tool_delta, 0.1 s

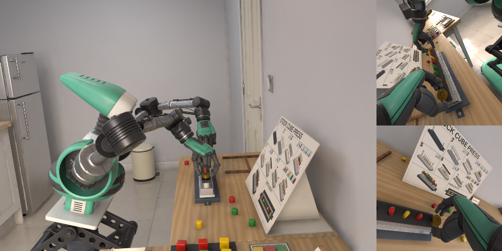R 32 440 1244, 0 100 0, 94 0 -33, 34, tips 14 22 125, 24 71 125, 6 71 125, -10 40 63, -21 39 58. L 35 442 1501, 0 100 1, -9 -1 100, 33, tips 15 -23 124, 24 -71 125, 6 -71 125, -10 -40 64, -21 -39 58. Base. Camera 544, -1 21 98, 100 7 0

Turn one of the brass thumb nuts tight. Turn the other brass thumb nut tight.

R500500500500500446501t500499500i500501500m500500500r500500502l500500502 L501500499501501450501t500500500i500500500m500499500r500500501l500500502
